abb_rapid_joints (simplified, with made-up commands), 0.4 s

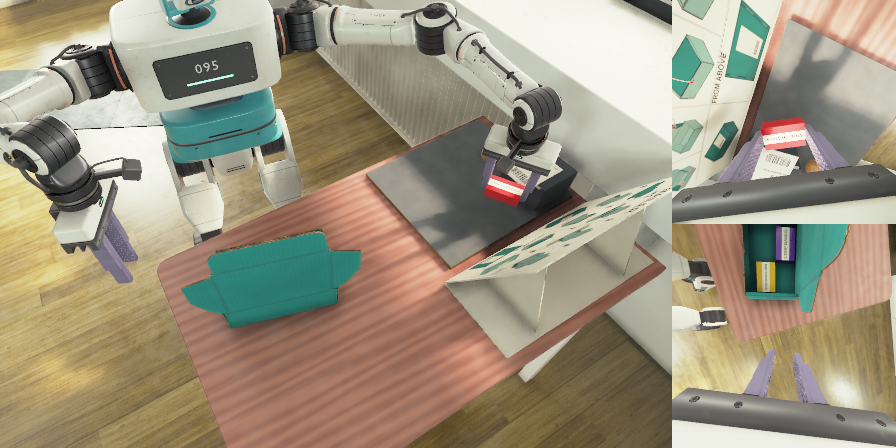R joints 108 39 -84 84 98 -105 -31, 520 -224 951, 9 0 -100, 97 -22 9, 34. L joints 107 51 -111 50 94 -98 -52, 517 544 840, -13 14 -98, -75 -67 0, 73. Torso joints 205. Base. Camera 1029 -5 1608, -57 18 -80, 33 94 -3
T_ROB_R: MoveAbsJ [107.7,38.8,-83.7,83.7,98.3,-105.0,-30.8], v10, fine, tool0;
T_ROB_R: g_MoveTo 33.7;
T_ROB_L: MoveAbsJ [107.0,51.1,-111.1,49.6,94.3,-98.0,-52.3], v10, fine, tool0;
T_ROB_L: g_MoveTo 72.9;
Set_torso [205.5];
Set_base [0.0,0.0,0.0];

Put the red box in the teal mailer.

T_ROB_R: MoveAbsJ [107.7,38.9,-83.7,83.7,98.3,-105.0,-30.9], v10, fine, tool0;
T_ROB_L: MoveAbsJ [107.5,51.6,-110.0,55.0,94.6,-99.2,-44.8], v60, fine, tool0;
T_ROB_L: g_MoveTo 70.7;
Set_base [-0.1,0.0,0.0];
